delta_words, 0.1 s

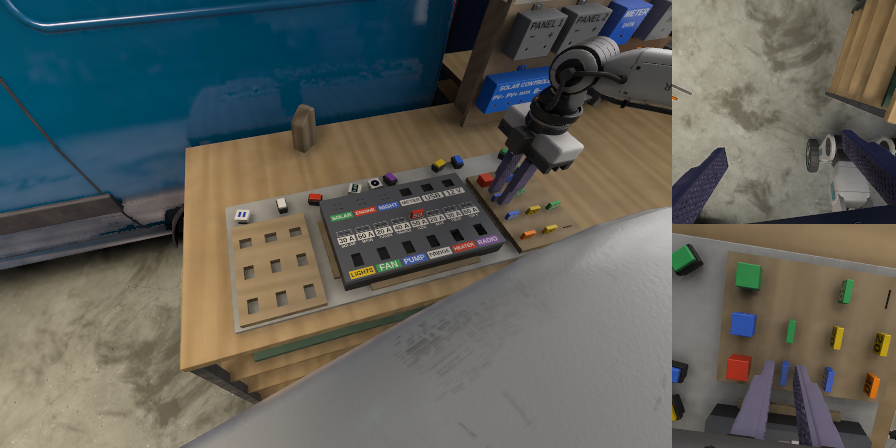R 340 462 421, 0 100 0, 27 0 -96, 22. L -484 229 -14, 0 100 0, 77 0 64, 128. Base. Head -28 53. Camera 505, 0 80 59, 100 0 0

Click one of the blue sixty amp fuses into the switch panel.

R down 4 tipaway 0 L right 0 B500500500 E500500
